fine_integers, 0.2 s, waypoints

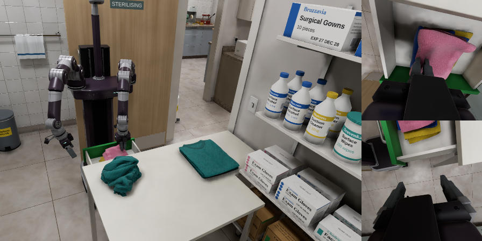R 460 -313 841, -1 35 -94, 100 0 -1, 94. L 472 3 784, -1 0 -100, -1 -100 0, 11. Base. Camera 1825 -456 1815, -73 49 -48, 51 86 10
45976,-31320,84122,-20303,-20219,-3541,9392,47235,317,78352,31397,-144,-121,1055,0,0,0

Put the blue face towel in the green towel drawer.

45979,-31333,84113,-20307,-20222,-3530,9392,47197,2088,77046,31435,-65,-102,34,19,7,0
